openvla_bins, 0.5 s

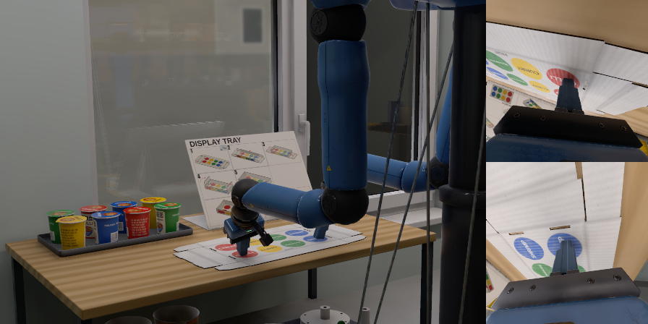R 220 208 2004, -24 94 23, 53 33 -78, 0. L -2 232 1850, -5 69 72, -89 30 -35, 0. Base. Camera 1357, -2 -99 -16

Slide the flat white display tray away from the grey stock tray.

161 136 75 126 129 126 1 156 135 81 142 128 135 0 128 128 128
